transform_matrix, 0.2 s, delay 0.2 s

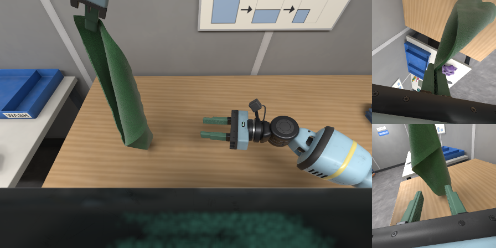R 409 -61 1006, 20 97 -17, 98 -20 0, 44. L 457 184 1287, 29 50 -82, -94 0 -34, 3. Base. Head 0 52. Camera 89 0 1434, 62 0 -79, 0 -100 0
right matrix: 0.030 0.980 0.195 0.409 0.163 -0.198 0.967 -0.061 0.986 0.003 -0.166 1.006; gripper: 0.044
left matrix: 0.169 -0.942 0.291 0.457 -0.866 -0.001 0.500 0.184 -0.470 -0.337 -0.816 1.287; gripper: 0.003
base: 0.000 0.000 0.000
head: 0.000 0.908

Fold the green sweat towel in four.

left matrix: 0.168 -0.942 0.290 0.457 -0.866 -0.001 0.500 0.184 -0.470 -0.335 -0.816 1.287; gripper: 0.002
